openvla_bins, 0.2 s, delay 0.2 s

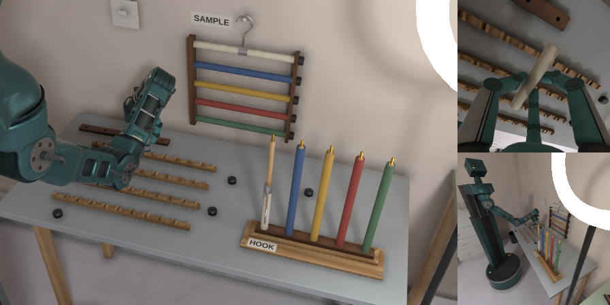R -240 -30 1500, 1 71 70, 95 21 -23, 25, tips 0 -20 155, 18 10 154, -18 11 154. Base. Camera 1759, 2 -76 -64

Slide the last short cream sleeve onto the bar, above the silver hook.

149 121 108 151 146 126 17 128 128 128 128 128 128 128 128 128 128 128 128
